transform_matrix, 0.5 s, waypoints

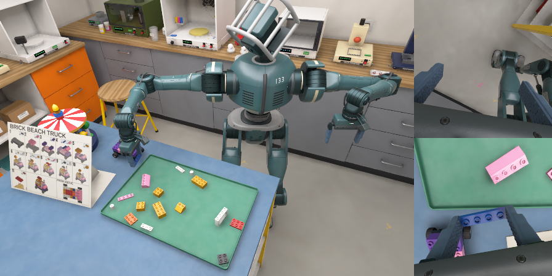R 326 -552 89, 1 1 -100, 99 -15 1, 63. L 249 328 148, 0 1 -100, 0 -100 -1, 110. Base. Camera 1116 -137 906, -75 -9 -66, -8 100 -5
right matrix: 0.154 0.988 0.010 0.326 0.988 -0.154 0.006 -0.552 0.007 0.009 -1.000 0.089; gripper: 0.063
left matrix: 1.000 0.000 0.004 0.249 0.000 -1.000 0.006 0.328 0.004 -0.006 -1.000 0.148; gripper: 0.110
base: 0.000 0.000 0.000

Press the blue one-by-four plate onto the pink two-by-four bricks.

right matrix: 0.335 0.942 0.011 0.233 0.942 -0.335 0.002 -0.621 0.006 0.010 -1.000 0.086; gripper: 0.051
left matrix: 1.000 0.000 0.004 0.249 0.000 -1.000 0.007 0.328 0.004 -0.007 -1.000 0.148
